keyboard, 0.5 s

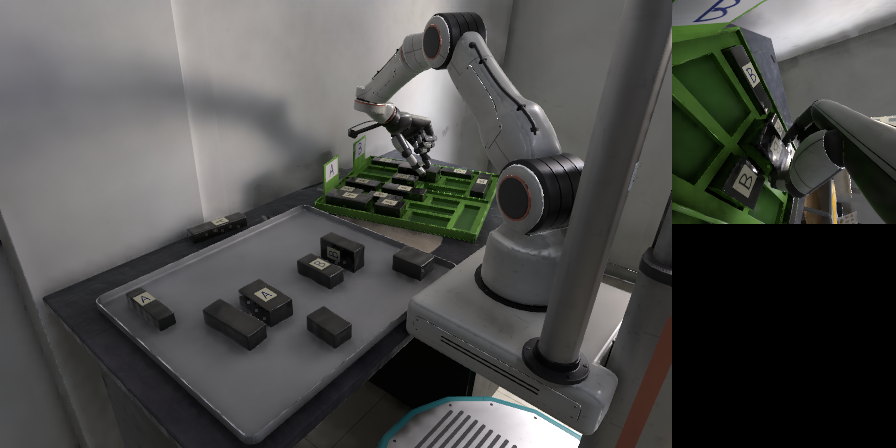R 273 519 1376, 53 81 -25, 44 -1 90, 32, tips 21 29 177, 22 100 178, 9 64 89, -14 61 79, -31 59 72. Camera 573, 0 46 89, 100 0 0

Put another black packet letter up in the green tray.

> f3 x15 thumb -1 -14 3 index -2 12 4
